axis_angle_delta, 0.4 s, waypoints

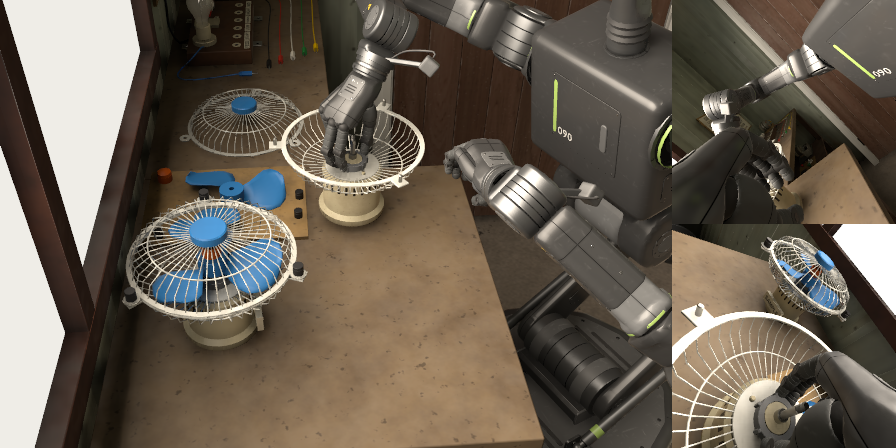R 454 -182 939, 0 0 -100, 96 27 0, 40, tips 16 18 125, 22 73 126, 6 73 126, -10 43 56, -22 42 51. L 365 39 987, -9 -50 -86, 35 79 -50, 25, tips 15 -27 125, 21 -67 125, 5 -66 126, -12 -68 121, -27 -69 109. Base. Camera 997 760 1698, -37 -67 -64, -87 48 -1

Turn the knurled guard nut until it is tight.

right position: -3.6 3.0 0.5; rotation: 0.02 0.02 1.00 4.9; gripper: 2.5; thumb: 0.3 3.9 -1.4; index: -0.1 -2.2 -0.6; middle: -0.1 -1.9 -0.7; ring: 0.0 0.0 0.0; little: 0.0 0.0 0.0
left position: 0.0 0.0 0.0; rotation: -0.90 -0.43 0.00 0.1; gripper: 2.5; thumb: 0.0 0.0 0.0; index: 0.0 0.0 0.1; middle: 0.0 0.0 0.0; ring: -0.1 0.0 0.0; little: 0.0 0.0 0.0
base: 0.0 0.0 0.0
